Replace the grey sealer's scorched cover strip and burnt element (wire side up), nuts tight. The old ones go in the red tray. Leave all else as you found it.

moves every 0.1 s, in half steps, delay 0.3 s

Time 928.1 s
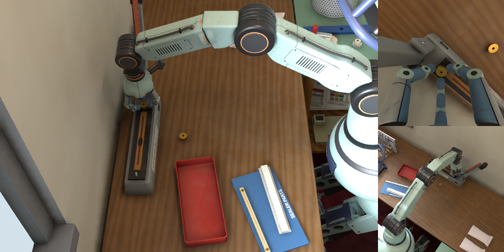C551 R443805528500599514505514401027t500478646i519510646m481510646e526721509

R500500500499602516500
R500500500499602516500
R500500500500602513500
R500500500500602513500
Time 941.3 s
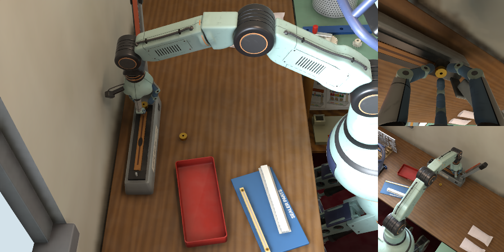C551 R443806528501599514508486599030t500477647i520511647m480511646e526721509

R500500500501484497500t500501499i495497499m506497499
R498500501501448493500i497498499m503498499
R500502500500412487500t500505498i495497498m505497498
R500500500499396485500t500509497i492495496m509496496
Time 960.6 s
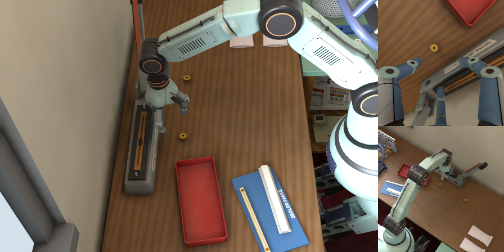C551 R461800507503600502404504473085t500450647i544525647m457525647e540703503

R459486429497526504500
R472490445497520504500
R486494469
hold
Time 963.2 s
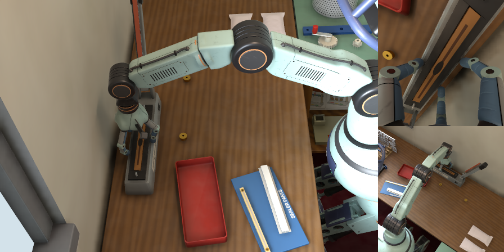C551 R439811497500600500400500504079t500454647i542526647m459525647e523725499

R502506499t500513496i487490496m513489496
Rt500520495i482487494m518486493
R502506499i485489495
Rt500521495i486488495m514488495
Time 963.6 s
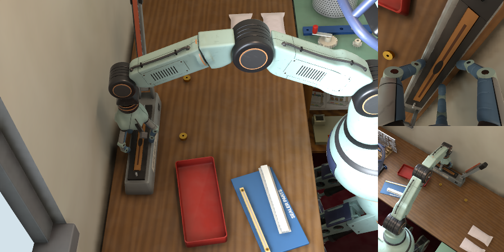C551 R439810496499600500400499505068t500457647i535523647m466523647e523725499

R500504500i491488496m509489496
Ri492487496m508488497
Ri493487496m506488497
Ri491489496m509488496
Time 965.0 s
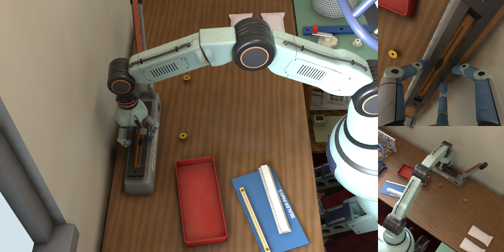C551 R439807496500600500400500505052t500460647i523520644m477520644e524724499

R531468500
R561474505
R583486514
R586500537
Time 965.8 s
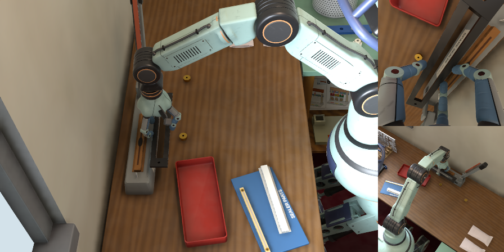C551 R458802502499600500400499505051t500460647i523520644m477520644e537706501

R542516586
R536512571
R529510553i493487497m508487496
R515504529
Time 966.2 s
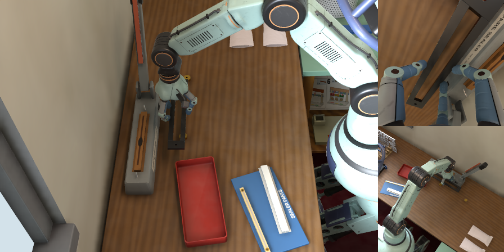C551 R469807521500600500400500505051t500460647i523520644m477520644e543701507

R505500509
hold
hold
R495514516
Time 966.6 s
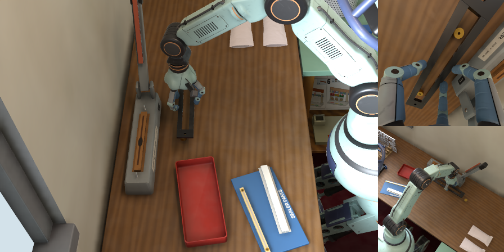C551 R474808530500600500400500505051t500460647i523520645m477520644e545699512

R490530534
R490542541500502500500
R491546540
R494538528i493487496m507486496
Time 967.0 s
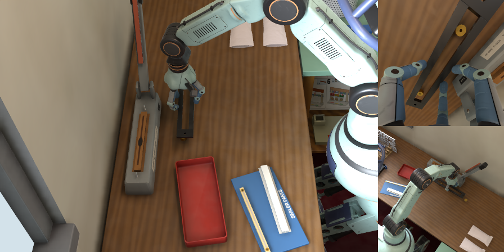C551 R474811533500600500400500505051t500460647i523520645m477520644e544700512

R497528513
R500520504
R500514500
R500508500
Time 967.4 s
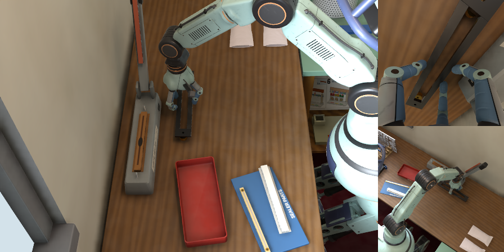C551 R472820540500600500400500506051t500460647i523520645m477520644e539706517

hold
hold
Rt500514497i495493498m506493498
R500500500t500503500i499498500m501498500
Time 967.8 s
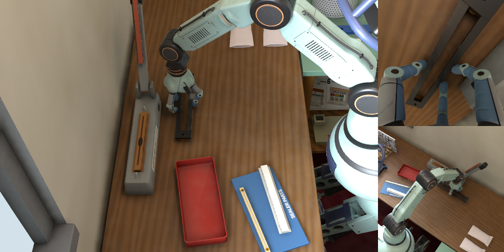C551 R472822540500600500400500506051t500459647i523520645m477520644e538708518

R500498500t500498500i501501500m499501500
R500496500t500496500i503501500m497501500
R500488500t500494499i509504500m491504500
R502478499t500488499i519506501m481506501
R502474499t500492500i517504502m484504502
R500476500t500498500i512502501m488502501
R498486501
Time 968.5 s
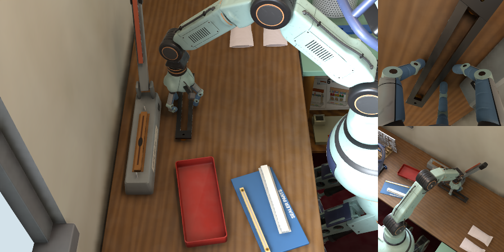C551 R472821540500600500400500506059t500455647i526522645m474522645e538707517

hold
hold
Rt500501500
R500498496t500506500i495496500m505496500
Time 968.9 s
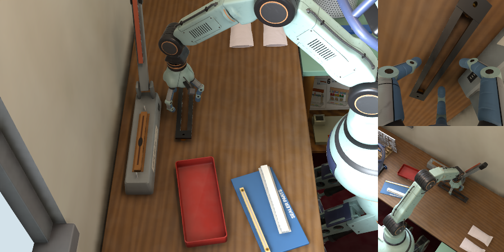C551 R472816540500600500400500506084t500449647i542525646m458525646e540705517

R495490478t500512500i490493500m510493500
R491480455t500512500i490493500
R482472433t500512500i490494500m510494500
R476470418t500502500i497499500m502499500
R472470413t500509498i489494497m511494497
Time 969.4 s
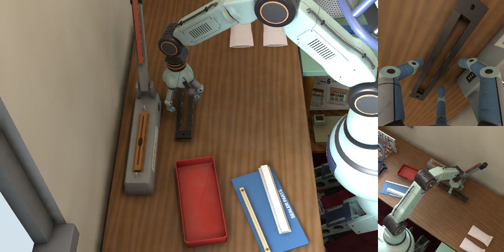C551 R471815538500600500400500506075t500455647i539523646m461523646e540704516

R467470413t500505500i496498500m504498500
R463470414m503498501
R461472414t500503500i496498500m503498500
R459472415498498501500t500512496i485491494m515491495
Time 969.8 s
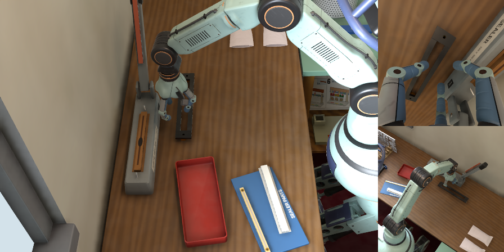C551 R466809522500600500400500506055t500464646i530518646m469518646e541703509

R456472419t500499500i500500501m500500501
R456472422i504502502m497502502
R456474422
R463478436
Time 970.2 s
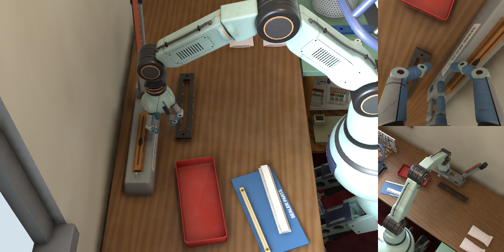C551 R458802503500600500400500505038t500472645i523513645m476514645e538705501

R471482452500498500500
R485490474
hold
hold
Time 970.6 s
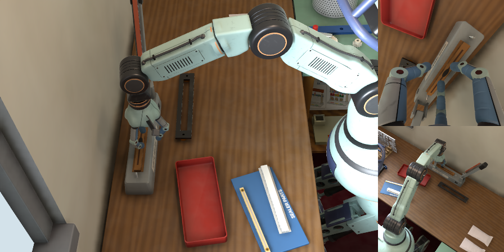C551 R448797486500600500400500505045t500469646i526515647m474515647e532712495

hold
R488510524
R477522548
R472538559
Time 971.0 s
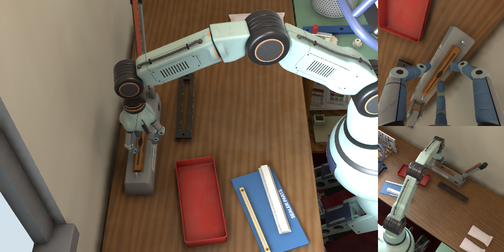C551 R446795483500600500400500504046t500469646i526515647m474515647e531714493

R473550557
R482550536
R494540514
R499530503
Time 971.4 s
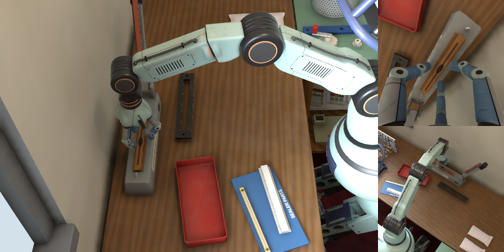C551 R442800492500600500400500504046t500469646i526515647m474515647e527718497

R500524500
hold
R500504500
Rm499501500
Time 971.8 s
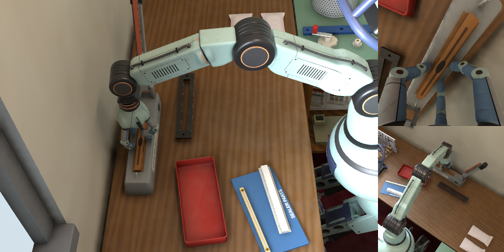C551 R440809496500600500400500504046t500469646i526515647m474515647e524724499

Ri501501500
Rt500505500i495498500m505497500
R502498499500502500500t500511500i490495500m510494500
R502494499t500511500
R502494499t500511500i491495500m509495500
Rt500502499i498498498m502498498
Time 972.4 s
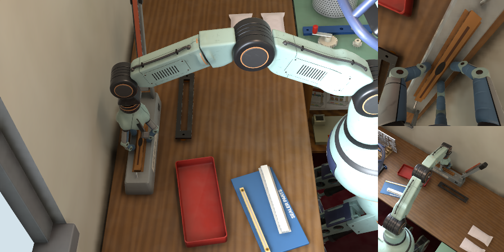C551 R440810496500600500400500504045t500469646i526515646m474515646e524724499

Rt500506497i493495496m508495496
R500502500
Rt500508498i494495498
Rt500507498i496496499m503496499
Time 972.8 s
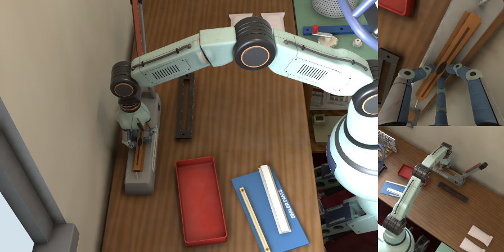C551 R440810496499600500400499505026t500479647i517511647m483511647e524723499

Ri497496499
Rm502495499
hold
hold
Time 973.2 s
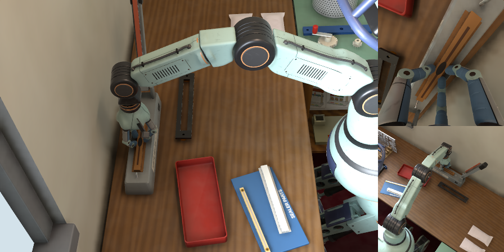C551 R440810496500600500400500505021t500479647i514510645m486510645e524723499

R500494500i498495498
R503484501
R503478501500502500500i496496498m505496498
R503478501
R500486500
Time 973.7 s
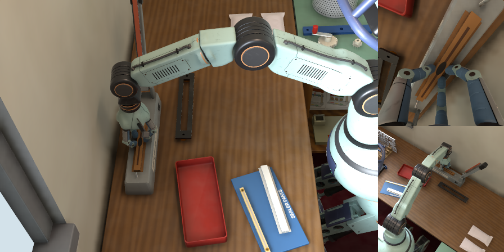C551 R440809496500600500400500505021t500479647i514510646m486510646e524723499

hold
hold
hold
R521492492500498496500
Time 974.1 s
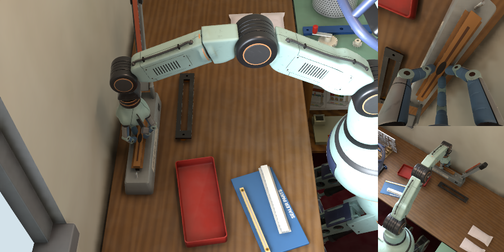C551 R441805497499600500400499506021t500479647i514510645m487510646e525721499

R543486478500496491500m502495498
R558490459501496488500
R562498441502494486500
R563506430501494484500
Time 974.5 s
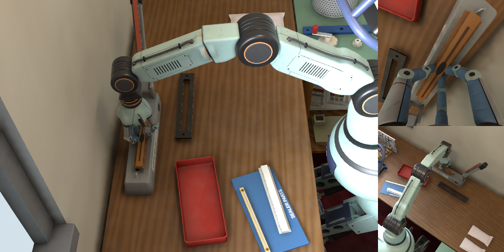C551 R444804495502600500400502505020t500479647i514510645m487510646e526720498

R559510427501494484500
R558512425501494484500
R556512424501494484500m504496498
R555514423501494484500
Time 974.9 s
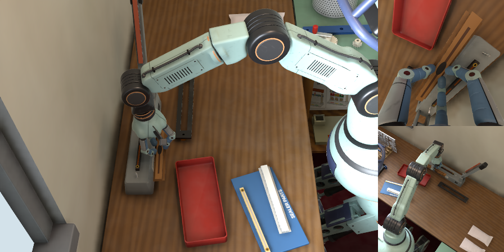C551 R458804482512599501401512501020t500479647i513510645m487510646e531713493

R555514423499494485500
R555514423498494483500
R552512426499494485500
R543510440498496487500
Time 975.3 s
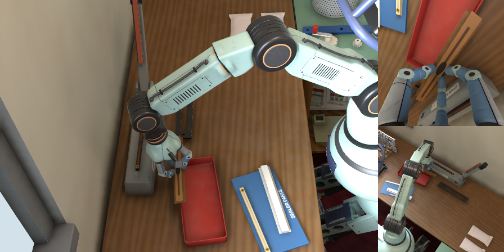C551 R470807465523597503403523496020t500479647i513510645m487510645e533712486

R534506456499496489500
R517504476
hold
R500500500
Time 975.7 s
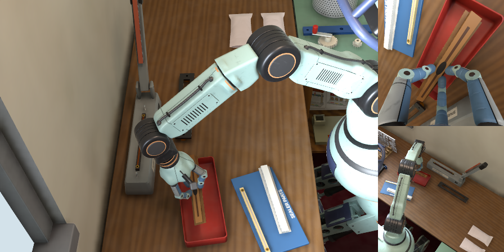C551 R481809450533594504406533492020t500479647i513510645m488510645e534713479

hold
R501502502
R508520503
R514538506
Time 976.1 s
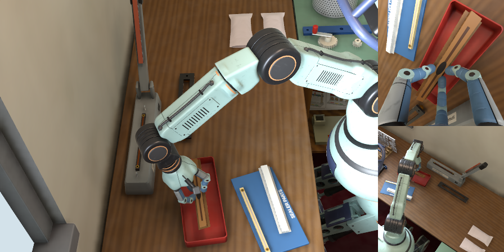C551 R483810449534594504407535491020t500479647i513510645m488510645e534714477

R517546507
R519546506
R515536503
R507522501
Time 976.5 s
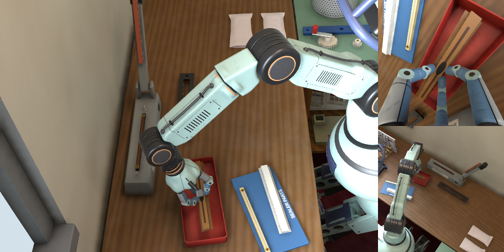C551 R485815449534594504407535491020t500479647i513510645m488510645e533714477

R504516500
R504514500
hold
R503502501
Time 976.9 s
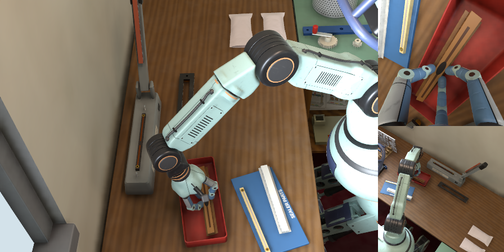C551 R488822450534594504407535491020t500479647i513510645m488510645e532715477

hold
R500502500
Rt500506498m502496499
Rt500503499i499498499m501498499
